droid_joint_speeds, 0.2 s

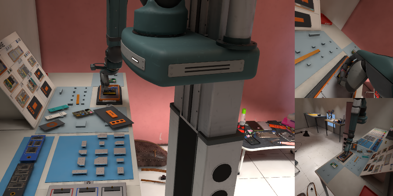R joints 87 68 106 -33 8, 107 -523 24, 8 -4 -100, -5 -100 3, 1, tips 18 35 106, 19 57 108, 6 43 65. Torso joints 803. Base. Camera 355 767 527, -31 -87 -38, -95 32 3

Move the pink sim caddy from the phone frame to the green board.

[-0.04, -0.08, -0.08, 0.11, -0.34, 1.00, 0.000, 0.000, 0.000, 0.000, 0.000, 0.000, 0.000, 0.000, 0.000, 0.000, 0.000, 0.000, 0.00]
